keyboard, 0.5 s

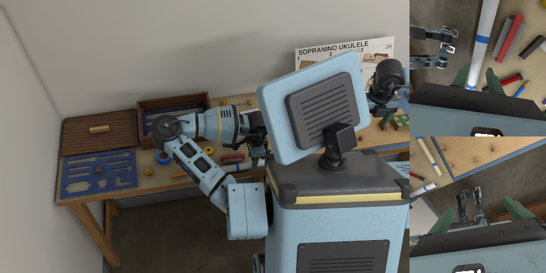R 501 911 762, 0 100 0, 100 0 3, 110. L 151 1141 783, 0 100 0, -17 0 99, 40. Base. Camera 1183, -2 79 62, 100 3 0

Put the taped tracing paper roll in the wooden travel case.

L> f17 s2 q1
